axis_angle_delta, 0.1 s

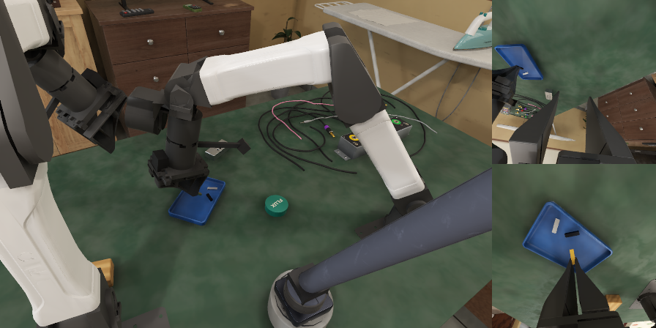R 290 86 840, -1 20 -98, -99 -15 -2, 5. L 389 240 937, 21 -43 -88, 87 50 -4, 46. Camera -145 192 1307, 67 -35 -66, -42 -91 5

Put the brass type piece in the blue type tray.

right position: 0.0 0.0 -1.1; rotation: -0.85 0.51 -0.13 0.1; gripper: 0.0
left position: 0.0 0.0 0.0
